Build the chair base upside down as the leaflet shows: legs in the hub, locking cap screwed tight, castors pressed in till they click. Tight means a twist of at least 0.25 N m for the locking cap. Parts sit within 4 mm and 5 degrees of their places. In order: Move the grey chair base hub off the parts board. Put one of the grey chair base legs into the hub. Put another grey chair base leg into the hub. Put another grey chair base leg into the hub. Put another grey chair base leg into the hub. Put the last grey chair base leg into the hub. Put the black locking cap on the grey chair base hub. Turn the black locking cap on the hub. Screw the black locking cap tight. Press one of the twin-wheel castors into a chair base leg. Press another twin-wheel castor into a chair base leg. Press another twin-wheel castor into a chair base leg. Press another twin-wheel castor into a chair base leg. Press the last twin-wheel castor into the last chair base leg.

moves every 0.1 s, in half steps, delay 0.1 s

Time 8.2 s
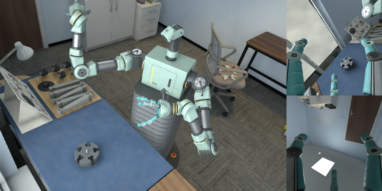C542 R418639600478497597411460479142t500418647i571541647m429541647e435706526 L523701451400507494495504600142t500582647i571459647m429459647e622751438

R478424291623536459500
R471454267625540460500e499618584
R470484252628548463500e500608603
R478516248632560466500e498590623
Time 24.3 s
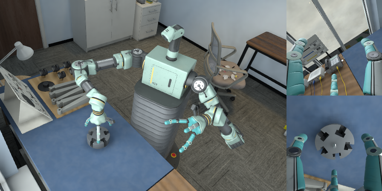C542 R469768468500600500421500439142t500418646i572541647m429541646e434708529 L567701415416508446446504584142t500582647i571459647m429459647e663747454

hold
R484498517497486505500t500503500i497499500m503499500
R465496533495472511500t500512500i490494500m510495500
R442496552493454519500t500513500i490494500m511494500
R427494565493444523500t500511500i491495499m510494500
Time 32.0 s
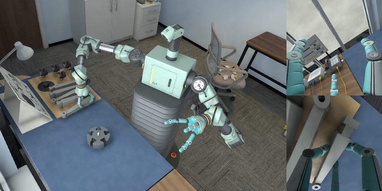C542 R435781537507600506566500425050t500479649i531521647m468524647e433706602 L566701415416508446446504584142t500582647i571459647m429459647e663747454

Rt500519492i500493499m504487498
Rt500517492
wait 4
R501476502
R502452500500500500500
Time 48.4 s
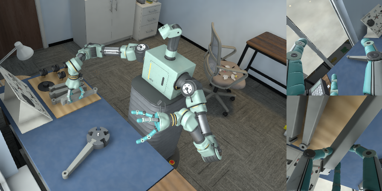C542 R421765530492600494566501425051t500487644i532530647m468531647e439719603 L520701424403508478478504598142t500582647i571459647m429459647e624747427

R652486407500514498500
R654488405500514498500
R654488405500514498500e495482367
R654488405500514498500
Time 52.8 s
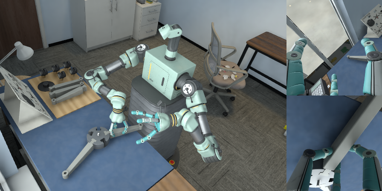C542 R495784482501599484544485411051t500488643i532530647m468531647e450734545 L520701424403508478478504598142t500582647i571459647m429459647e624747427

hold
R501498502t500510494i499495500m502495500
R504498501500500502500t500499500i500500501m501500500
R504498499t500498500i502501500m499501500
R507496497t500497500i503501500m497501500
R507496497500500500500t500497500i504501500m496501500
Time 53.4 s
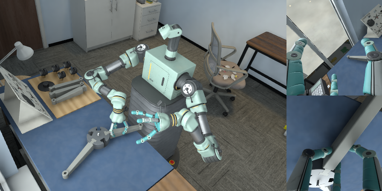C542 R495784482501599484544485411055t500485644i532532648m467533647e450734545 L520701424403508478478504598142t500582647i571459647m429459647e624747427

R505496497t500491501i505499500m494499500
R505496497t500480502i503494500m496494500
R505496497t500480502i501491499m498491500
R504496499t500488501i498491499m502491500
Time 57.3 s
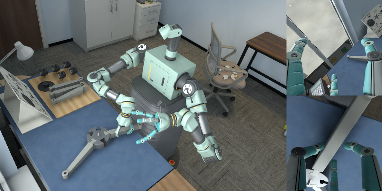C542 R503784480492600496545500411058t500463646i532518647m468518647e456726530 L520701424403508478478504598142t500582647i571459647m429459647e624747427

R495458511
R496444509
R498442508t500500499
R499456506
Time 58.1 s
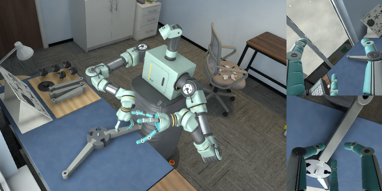C542 R502774482492600495545500411057t500464646i532518647m468518647e454717530 L520701424403508478478504598142t500582647i571459647m429459647e624747427

hold
R481496518496514501500i499500500m501500500e487506521
R461494536494528501500e471502544
R432492560488548499500e447498584
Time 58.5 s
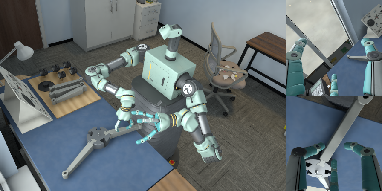C542 R501774483491600495543499410057t500464646i532518647m468518647e453717530 L520701424403508478478504598142t500582647i571459647m429459647e624747427

R412490576486562499500e437492608
R397490587484572500500e435488626
R392490590482576500500e440488638
R392490591482576500500e449490644
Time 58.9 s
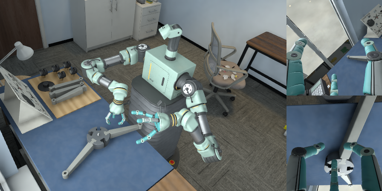C542 R488772493489599490512492401056t500464646i531518647m469518647e445716545 L520701424403508478478504598142t500582647i571459647m429459647e624747427

R392488591482578500500e459492648
R391488593482578500500
R391490593482578500500
R391490593482578500500
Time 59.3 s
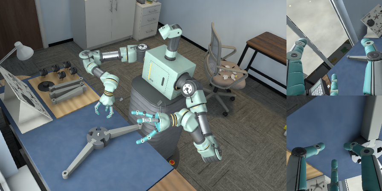C542 R470771507485598486471482406056t500464646i531518647m469518647e437714568 L520701424403508478478504598142t500582647i571459647m429459647e624747427

R391490593482578500500
R392490591484578500500
R390490591484578498500
R390490591486578497500
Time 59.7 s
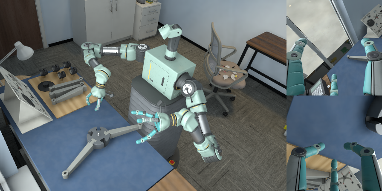C542 R453770521479596484435474428056t500464646i531518647m469518647e436712591 L520701424403508478478504598142t500582647i571459647m429459647e624747427

R390488591487578493500
R390488591488578491500
R390488591491578487500
R390488589491578486500
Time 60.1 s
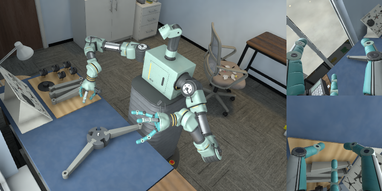C542 R436769535477596487411473463056t500464646i531518647m469518647e439710610 L520701424403508478478504598142t500582647i571459647m429459647e624747427

R390488589491578486500
R390488589491578486500
R390488589491576486500
R390488589492576484500
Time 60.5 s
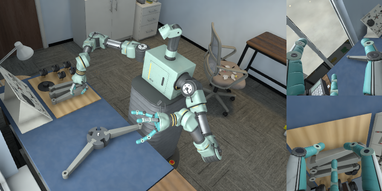C542 R419767548480598491402481504056t500464646i531518647m469518647e443707622 L520701424403508478478504598142t500582647i571459647m429459647e624747427

R390488589492578484500
R390488589492578484500
R390488591492578484500
R390488591492576484500
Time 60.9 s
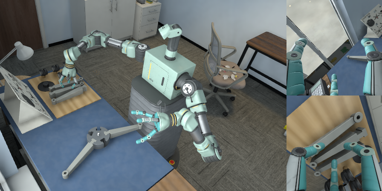C542 R401766562487599494411491544056t500464646i531518647m469518647e445706626 L520701424403508478478504598142t500582647i571459647m429459647e624747427

R395492586493574486500
R421512565494558490500
R451530544497538495500
R476532523
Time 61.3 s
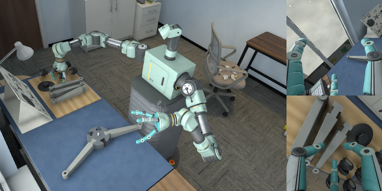C542 R386766574492599493432500574056t500464646i531518647m469518647e444706624 L520701424403508478478504598142t500582647i571459647m429459647e624747427

R491520510500508500500
hold
hold
R502498500
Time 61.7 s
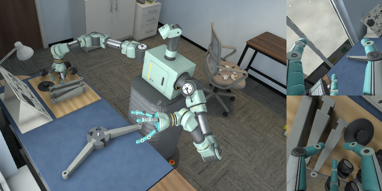C542 R384770576493600494437500577056t500464646i531518647m469518647e444707623 L520701424403508478478504598142t500582647i571459647m429459647e624747427

hold
R502500500
R504514499
R504528499
R506542499
R504546501
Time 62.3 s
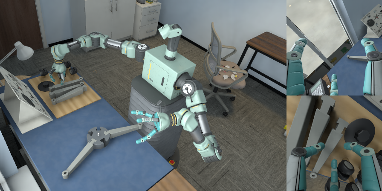C542 R384772576492600493437500577056t500464646i531518647m469518647e444708623 L520701424403508478478504598142t500582647i571459647m429459647e624747427

R504542501
R504536501
R504524501
hold
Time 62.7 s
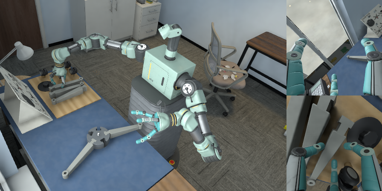C542 R384779576493600494437500577056t500464646i531518647m469518647e444710623 L520701424403508478478504598142t500582647i571459647m429459647e624747427

hold
hold
hold
hold
hold
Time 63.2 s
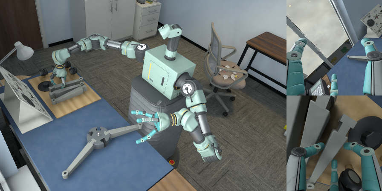C542 R384781576492600494437500577056t500464646i531518647m469518647e444711623 L520701424403508478478504598142t500582647i571459647m429459647e624747427

R504496499
R505496497
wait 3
Rt500509500
Rt500509503
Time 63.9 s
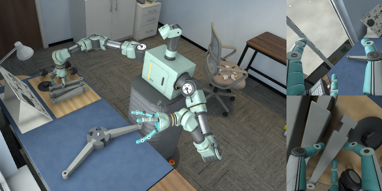C542 R384781576492600494437500577056t500464646i531518647m469518647e444711623 L520701424403508478478504598142t500582647i571459647m429459647e624747427

R502496500t500515499
Rt500515499
Rt500517497
Rt500516497
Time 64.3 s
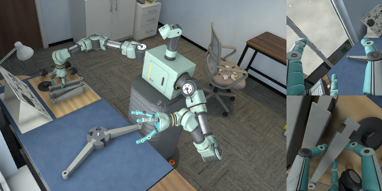C542 R385781576492600493437500577050t500474648i531520647m469519647e444711623 L520701424403508478478504598142t500582647i571459647m429459647e624747427

Rt500518495
Rt500516495i500494500m500496500
Rt500514495m500494499
Ri500491499
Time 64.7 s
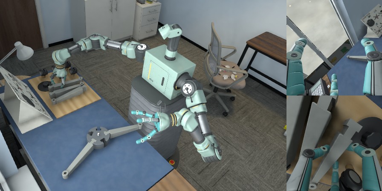C542 R385781576492599493437500577050t500480649i531524647m469523647e444711623 L520701424403508478478504598142t500582647i571459647m429459647e624747427

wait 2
R502476500
R504452501502498499500
R510418492500496500500
R524398479500492500500
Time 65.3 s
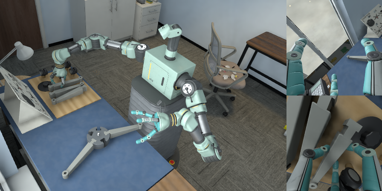C542 R384779576493600494437500577050t500480649i531524647m469523647e444710623 L519701424403508478478504598142t500582647i571459647m429459647e624747427

R556410447500482500500
R587438418502470499500
R612466393502462499500
R622482383502458499500
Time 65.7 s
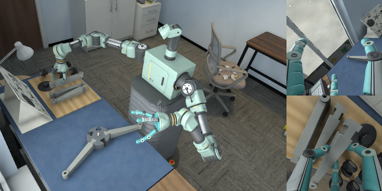C542 R391766570493600493431500572050t500480649i531524647m469523647e444706624 L520701425403508478478504598142t500582647i571459647m429459647e624747427

R627486380500456498500
R629488381500454498500
R630488379500454498500
R630490379500456498500
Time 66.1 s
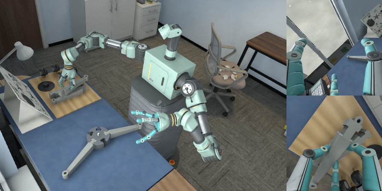C542 R409764551495600493416500554050t500480649i531524647m469523647e442706620 L520701424403508478478504598142t500582647i571459647m429459647e624747427

R630490379500456498500
R629490381500456498500
R629488381498456500500
R629488381498456500500
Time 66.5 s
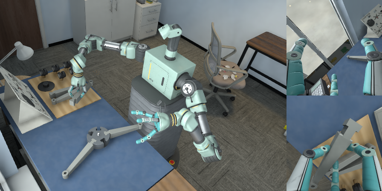C542 R429763532497600492406500533050t500480649i531524647m469523647e438706607 L520701424403508478478504598142t500582647i571459647m429459647e624747427

R629490381498456500500
R627490382498454500500
R624492386498456500500
R613496395498460500500
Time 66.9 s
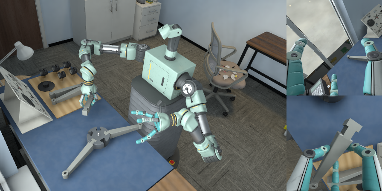C542 R449762513499600491400500510050t500480649i531524647m469523647e435705587 L520701424403508478478504598142t500582647i571459647m429459647e624747427

R586514422498470500500
R555530451
R528530478500490498500
R512520493
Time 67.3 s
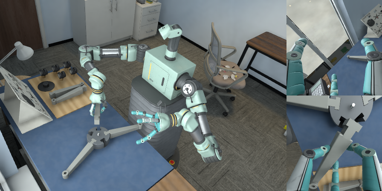C542 R464764499501600491400500491050t500480649i531524647m469523647e436706570 L520701424403508478478504598142t500582647i571459647m429459647e624747427

hold
hold
hold
R501496502
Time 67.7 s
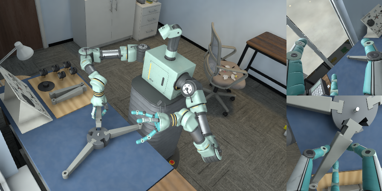C542 R465767498502600491401501489050t500480649i531524647m469523647e436708568 L520701424403508478478504598142t500582647i571459647m429459647e624747427

hold
hold
R499496504
R499496506
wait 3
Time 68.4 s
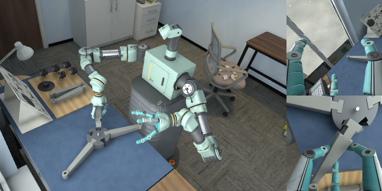C542 R465767498502600491401501489050t500480649i531524647m469523647e436708568 L520701424403508478478504598142t500582647i571459647m429459647e624747427

hold
R500504498502500500500
R501512496504500499500
R501518496506500499500
R500520498508500500500e504518484
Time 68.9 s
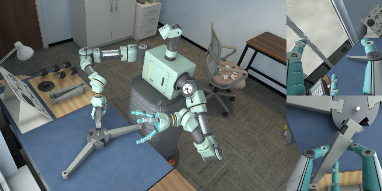C542 R465768498502600492401501489050t500480649i531524647m469523647e436709568 L520701424403508478478504598142t500582647i571459647m429459647e624747427

R500520500
R502522500506500501500
R500526500
R502530500
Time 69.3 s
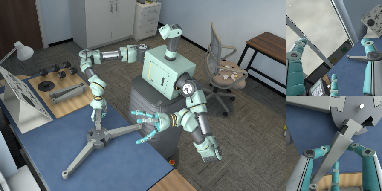C542 R465771497502600495401501489050t500480649i531524647m469523647e437711566 L520701424403508478478504598142t500582647i571459647m429459647e624747427

R501534502
R501534502
R501534502
R500530502498502500500
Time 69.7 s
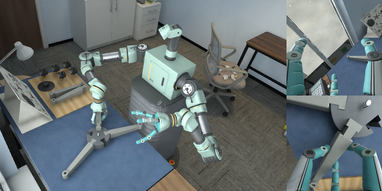C542 R465777497502600496401501489050t500480649i531524647m469523647e438715565 L520701424403508478478504598142t500582647i571459647m429459647e624747427

R500526502496502499500
R499522504494500499500
R501516504494500499500
R501510504
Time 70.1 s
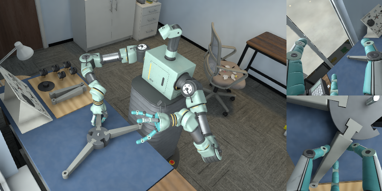C542 R465782497502600494401502490050t500480649i531524647m469523647e438719566 L520701424403508478478504598142t500582647i571459647m429459647e624747427

R501504504496500499500
hold
hold
hold
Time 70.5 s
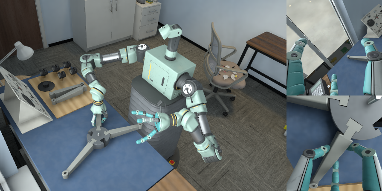C542 R465783497503600492401502490050t500479649i531524646m469523647e438720568 L520701424403508478478504598142t500582647i571459647m429459647e624747427

R500500502t500510497i499495500m501496500
R499500504t500503499i500498500m500498500
R497500505t500499500i501500500m499500500
R496500507t500498500i502501500m498501500
R496498507t500497499i503502500m496502500
R496494507t500497499i504502500m495502500
